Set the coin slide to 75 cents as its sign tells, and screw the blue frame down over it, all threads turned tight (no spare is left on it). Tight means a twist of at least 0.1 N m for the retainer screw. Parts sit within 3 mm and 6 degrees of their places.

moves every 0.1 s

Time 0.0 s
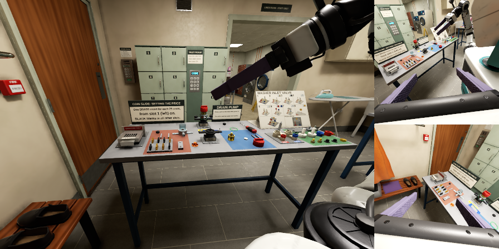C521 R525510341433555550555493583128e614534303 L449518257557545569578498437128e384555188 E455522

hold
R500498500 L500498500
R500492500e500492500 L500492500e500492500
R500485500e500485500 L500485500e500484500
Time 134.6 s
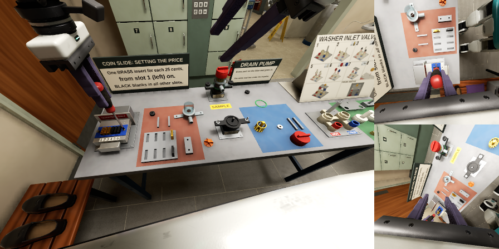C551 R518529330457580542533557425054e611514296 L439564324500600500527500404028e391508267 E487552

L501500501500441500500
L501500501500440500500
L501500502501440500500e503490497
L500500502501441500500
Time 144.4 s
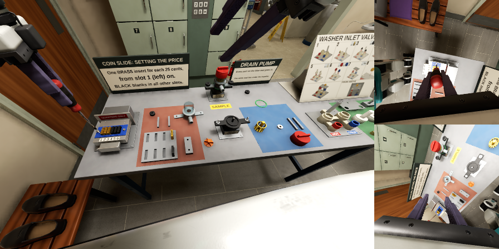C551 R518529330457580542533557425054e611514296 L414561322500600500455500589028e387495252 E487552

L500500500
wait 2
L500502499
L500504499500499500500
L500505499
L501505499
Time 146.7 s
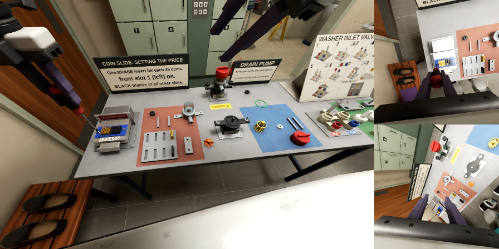C551 R518529331457580542533557425054e611514296 L414563322500600500600500499028e383504254 E487552

L500504500499558500500e497508502
L500504500500557500500e497508502
L499504500500557500500e497508501
L499504500500558500500e497508501
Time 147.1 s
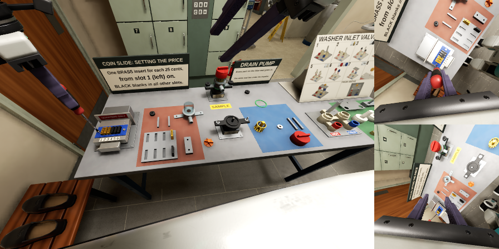C551 R518529331457580542533557425054e611514296 L415563322500600500565500424028e382507255 E487552

L499504500499558500500e497507500
L499504500500558500500e497508501
L499504500500558500500e497508501
L499504500500558500500e498507502
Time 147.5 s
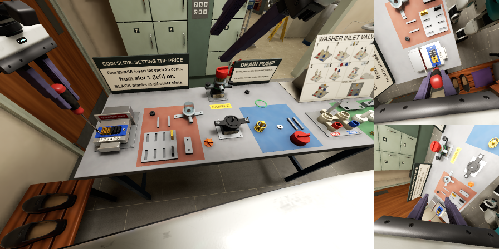C551 R518529331457580542533557425054e611514296 L415564321500600500484500401028e381510255 E487552

L499504500499557500500e498507501
L499504500499557500500e498507501
L499504500500554500500e498507501
L499500500500534500500e500503502
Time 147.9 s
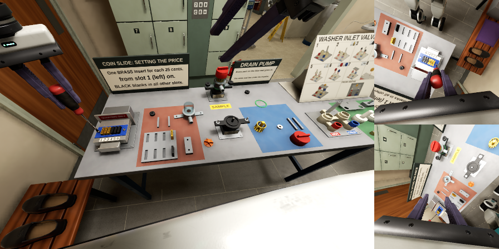C551 R518529331457580542533557425054e611514296 L414564321500600500417500445028e381512256 E487552

L499496501500509500500
L500496501500478500500
L501497500500453500500
L501499500500443500500e502492498
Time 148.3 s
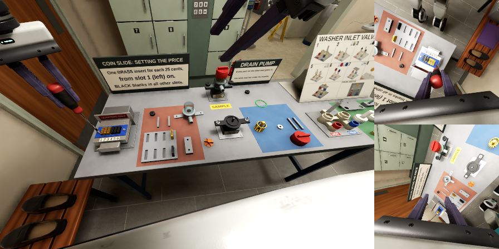C551 R518529331457580542533557425054e611514296 L414562321500600500433500426028e381511256 E487552

L500499500500441500500
L501499500500441500500
L501500500501441500500
L500500500501440500500e501493497
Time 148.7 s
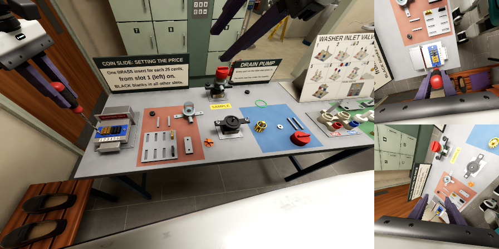C551 R518529330457580542533557425054e611514296 L415562321500600500514500401028e382509255 E487552

L500500500500440500500
L500500501500441500500
L500500501500441500500e503492498
L500499501501441500500
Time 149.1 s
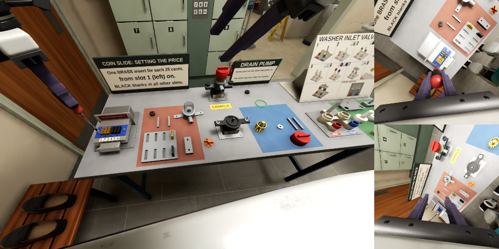C551 R518529330457580542533557425054e611514296 L415562322500600500586500449028e383505254 E487552

L500499500501440500500
L500500500500440500500
L499500500500441500500e503491498
L499500500500441500500
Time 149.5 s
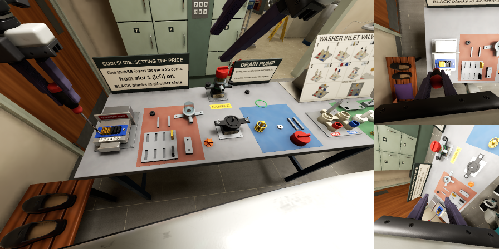C551 R518529330457580542533557425054e611514296 L414562322500600500594500535028e384502254 E487552

L500500500500440500500
L500500500500440500500e504491497
L499500500500441500500
L500499499500441500500
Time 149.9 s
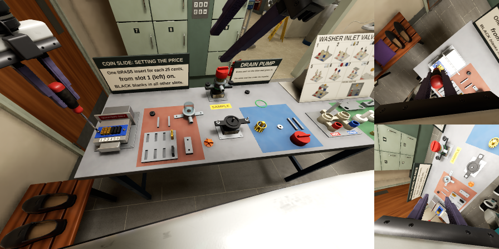C551 R518529331457580542533557425054e611514296 L414563322500600500532500595028e385499252 E487552

L500499500500441500500
L500500500500441500500e506489497
L499500499500444500500
L500500499500465500500
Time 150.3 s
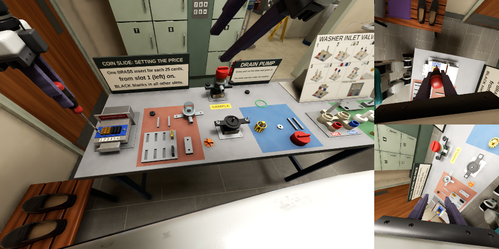C551 R518529330457580542533557425054e611514296 L414562322500600500448500585028e387495251 E487552

L500502500500487500500
L500505500
L500506500
L500505500
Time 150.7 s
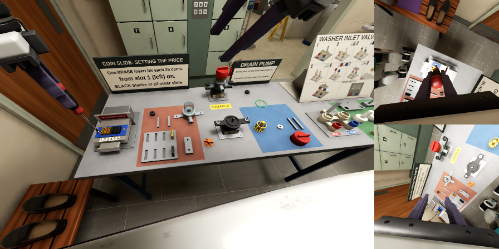C551 R518529331457580542533557425054e611514296 L414563322500600500438500579028e387494251 E487552

hold
hold
L499505500500525500500
L500505501500550500500
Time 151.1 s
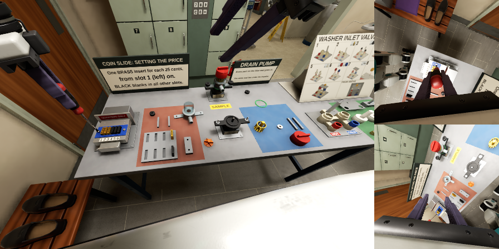C551 R518529330457580542533557425054e611514296 L414564322500600500450500587028e387495252 E487552

L500504501499559500500
L500504501500560500500e496508502
L499504500500561499500
L499504500500561499500
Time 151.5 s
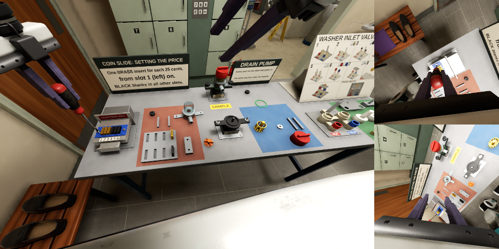C551 R518529331457580542533557425054e611514296 L414564322500600500535500593028e385499253 E487552

L500504500500560500500
L500504500500560500500
L500504500500560500500e497508502
L500504501499560500500e497507501
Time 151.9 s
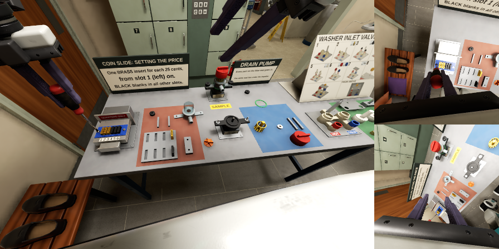C551 R518529331457580542533557425054e611514296 L415563322500600500595500532028e383503254 E487552

L500504500499561500500e497508502
L499504500500561499500e496509501
L499504500500560499500e496509501
L499504500500560500500e496509502
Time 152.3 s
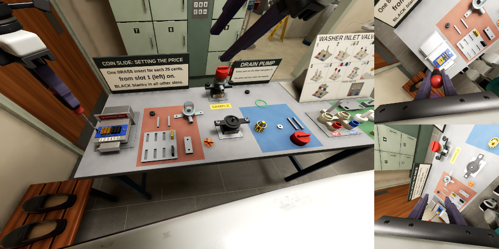C551 R518529331457580542533557425054e611514296 L415564322500600500584500446028e382506255 E487552

L500504500500560500500e497508501
L499504500500560500500e497508501
L499504500499561500500e497508501
L499504500499561500500e497508501
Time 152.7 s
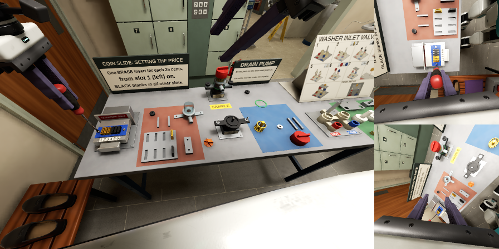C551 R518529330457580542533557425054e611514296 L415564322499600500510500401028e382509255 E487552

L499504500500560500500e497508501
L499504500500560499500e497509501
L499505500499560500500e498507501
L499504500499556500500e499506501
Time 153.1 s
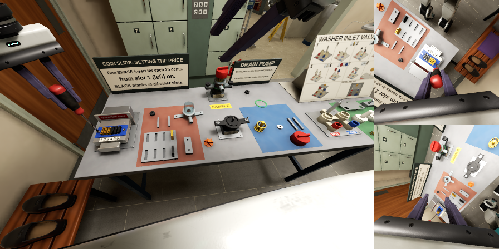C551 R518529331457580542533557425054e611514296 L415564321500600500429500429028e381511256 E487552

L499500500500536500500
L499497500500510499500
L500496500500478500500
L501497500500453500500
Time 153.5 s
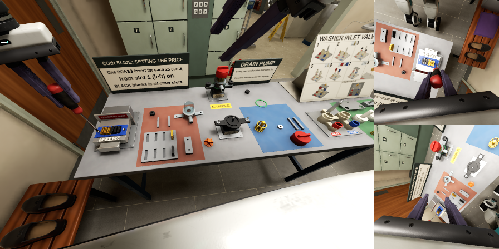C551 R518528330457580542533557425054e611513296 L414563321500600500419500442028e381511256 E487552

L501499501500443500500e502493499
L500500501500441500500
L500499500500440500500
L500499500501440500500
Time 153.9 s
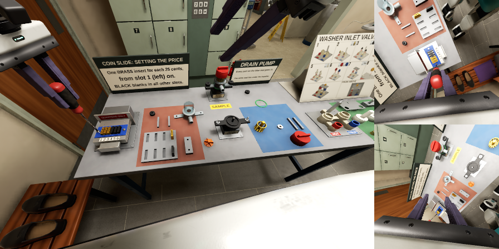C551 R518529330457580542533557425054e611513296 L415563321500600500492500400028e382509255 E487552

L500500500501441500500e502491498
L500500500500441500500
L501500501500441500500
L500500501501441500500
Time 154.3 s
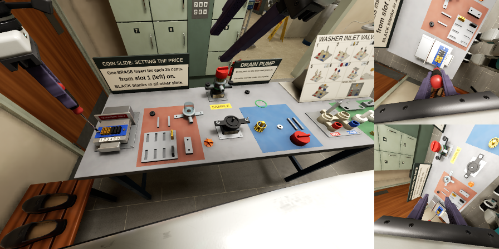C551 R518529330457580542533557425054e611514296 L415563322500600500573500431028e383506255 E487552

L500500500501440500500e502492497
L500499500500440500500
L500499501500441500500
L499500500500441500500e503492497
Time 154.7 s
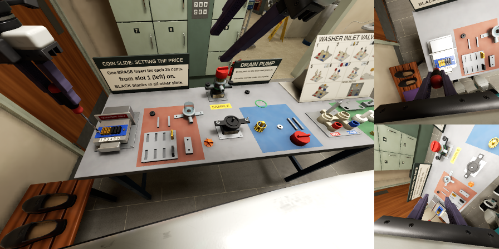C551 R518529331457580542533557425054e611514296 L415563322500600500599500513028e384503254 E487552

L499500500500440500500
L500499500500440500500
L500500500500441500500
L499500500500441500500e504489496
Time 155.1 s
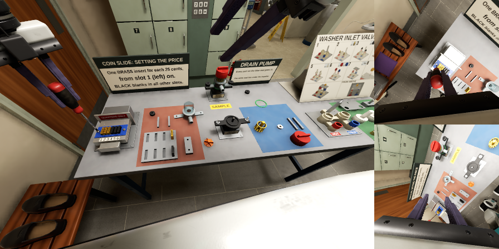C551 R518529330457580542533557425054e611514296 L414563322500600500552500585028e385500253 E487552

L500500499500441501500
L500499499500440501500
L500500499500440500500
L500500500501445500500
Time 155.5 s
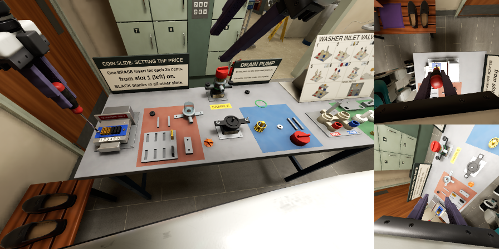C551 R518529330457580542533557425054e611514296 L414563322500600500466500594028e387496252 E487552

L500501500500466500500
L500501500500487500500
L500504500
L499506500e501499500
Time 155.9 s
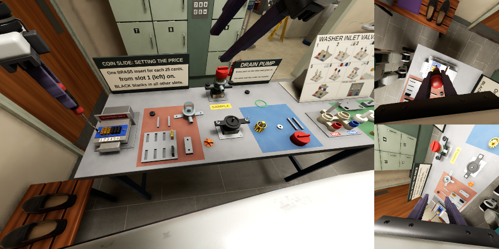C551 R518529330457580542533557425054e611514296 L414564322500600500439500579028e387495251 E487552

L499505500
hold
hold
hold
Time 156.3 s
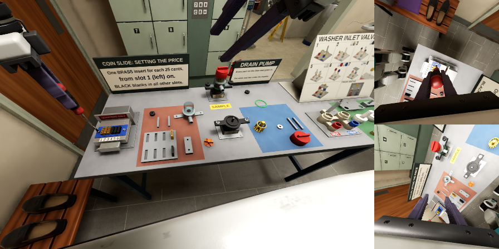C551 R518529331457580542533557425054e611514296 L414563322500600500439500579028e388494251 E487552

L499505500500525500500
L500506501500550500500
L500505501499559500500
L500505501499560500500
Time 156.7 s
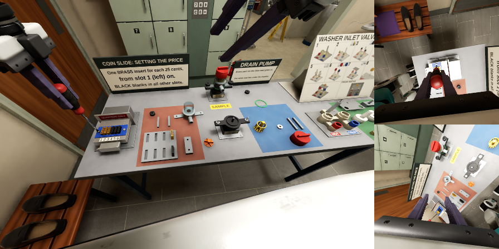C551 R518529331457580542533557425054e611514296 L414564322499600500502500600028e386497253 E487552

L499505500500560499500e494509501
L499505500500560499500
L500505500500561500500
L500505501500561500500
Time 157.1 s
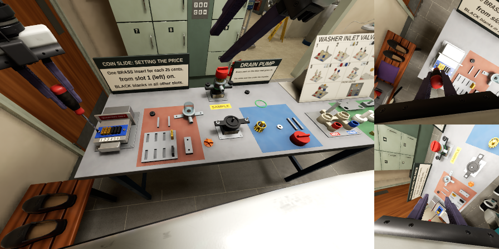C551 R518529331457580542533557425054e611514296 L415564322499600500580500561028e384501253 E487552

L500505501499560500500
L499505500500560499500e497507501
L499505500500561499500
L500505500500561500500
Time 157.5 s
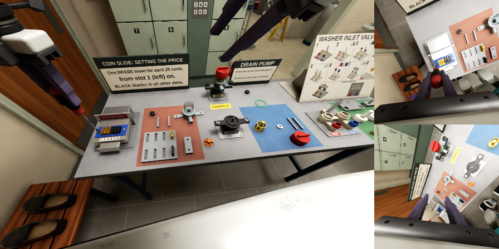C551 R518529331457580542533557425054e611514296 L415564322500600500597500476028e383504254 E487552

L500505500500560500500
L499505500500560499500
L499505500500560499500e496508500
L500505500500560500500e498506501
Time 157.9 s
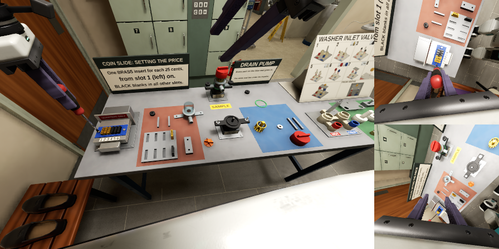C551 R518529331457580542533557425054e611514296 L415564322500600500543500410028e382507255 E487552

L500505500500561500500e498507502
L499505500499561500500e497508501
L499505500499560499500e497508501
L499505500500560499500e497508501
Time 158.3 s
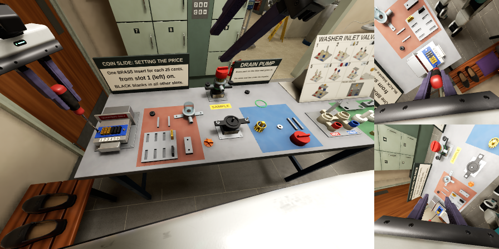C551 R518529331457580542533557425054e611514296 L415564322499600500457500410028e381510256 E487552

L499505500500560500500e497508500
L499504500500556500500e498507501
L499501501499536500500
L500497501499510500500
